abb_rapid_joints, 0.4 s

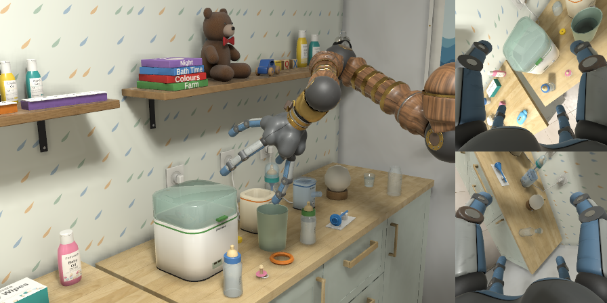R joints 80 56 -50 134 90 -88 79, 571 -326 1205, 57 55 -62, 75 -66 10, 195, tips 0 -110 179, 109 0 179, 0 109 179, -109 0 179. L joints -5 109 77 145 -73 -103 -32, 394 612 1206, 65 27 -71, 32 -95 -7, 195, tips 0 110 179, 110 0 179, 0 -110 179, -110 0 179. Torso joints 317. Base. Camera -718 1276 1561, 86 -45 -24, -47 -88 -2
T_ROB_R: MoveAbsJ [80.4,55.8,-50.3,134.0,90.3,-88.5,79.3], vmax, fine, tool0;
T_ROB_R: g_MoveTo 195.4;
T_ROB_R: Set_thumb [0.0,-109.6,178.9];
T_ROB_R: Set_index [109.4,0.0,179.0];
T_ROB_R: Set_middle [0.0,109.4,179.0];
T_ROB_R: Set_ring [-109.4,0.0,179.0];
T_ROB_L: MoveAbsJ [-4.7,109.3,76.5,144.7,-72.5,-103.0,-32.0], vmax, fine, tool0;
T_ROB_L: g_MoveTo 195.4;
T_ROB_L: Set_thumb [0.0,109.8,178.8];
T_ROB_L: Set_index [109.9,0.0,178.8];
T_ROB_L: Set_middle [0.0,-109.9,178.8];
T_ROB_L: Set_ring [-109.9,0.0,178.8];
Set_torso [316.5];
Set_base [0.0,0.0,0.0];

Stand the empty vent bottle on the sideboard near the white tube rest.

T_ROB_R: MoveAbsJ [80.1,55.9,-50.4,133.7,90.0,-88.5,79.4], vmax, fine, tool0;
T_ROB_L: MoveAbsJ [-5.0,109.0,76.7,144.4,-72.2,-102.7,-31.6], vmax, fine, tool0;
Set_base [8.1,2.7,0.8];
